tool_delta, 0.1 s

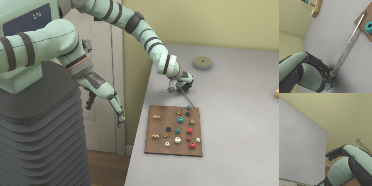R -82 566 681, 0 100 0, 84 0 -55, 81, tips 13 -10 103, 18 89 104, 3 90 105. L 174 860 1189, -12 93 36, -94 1 -34, 10, tips 13 -27 105, 18 -52 106, 3 -47 105. Base. Camera 875, 0 60 80, 100 0 0

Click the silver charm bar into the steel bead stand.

R500500500500500500500 L501501503499500500490t501490497i500508498m500500499 B500500500
